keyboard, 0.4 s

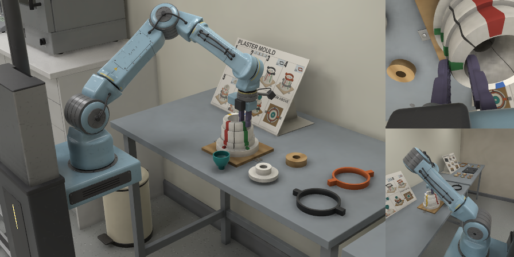R 154 741 1697, -1 100 2, -61 -3 79, 20. Base. Camera 1714, -2 41 91, 100 4 0

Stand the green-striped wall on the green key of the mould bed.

> f1 z12
